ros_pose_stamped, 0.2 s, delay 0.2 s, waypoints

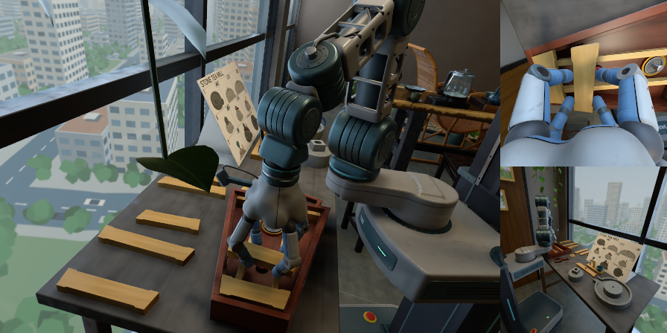R 437 154 86, 0 0 -100, -93 -37 0, 56, tips 0 -37 157, 39 0 157, 0 38 157, -38 0 157. Base. Camera 540 571 482, -11 -88 -46, -99 8 10
pose: {position: {x: 0.4373, y: 0.1538, z: 0.0864}, orientation: {x: 0.829, y: -0.559, z: -0.001, w: 0.003}}
gripper: {position: 0.0557}
thumb: {thumb_x: 0.0000, thumb_y: -0.0368, thumb_z: 0.1570}
index: {index_x: 0.0392, index_y: 0.0000, index_z: 0.1570}
middle: {middle_x: 0.0000, middle_y: 0.0378, middle_z: 0.1573}
ring: {ring_x: -0.0384, ring_y: 0.0000, ring_z: 0.1568}
base: {forward: 0.0000, left: 0.0000, turn_left: 0.000}

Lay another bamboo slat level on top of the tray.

pose: {position: {x: 0.4373, y: 0.1538, z: 0.0844}, orientation: {x: 0.827, y: -0.562, z: 0.000, w: 0.001}}
gripper: {position: 0.0407}
thumb: {thumb_x: 0.0000, thumb_y: -0.0294, thumb_z: 0.1551}
index: {index_x: 0.0282, index_y: 0.0000, index_z: 0.1540}
middle: {middle_x: 0.0000, middle_y: 0.0258, middle_z: 0.1537}
ring: {ring_x: -0.0280, ring_y: 0.0000, ring_z: 0.1540}
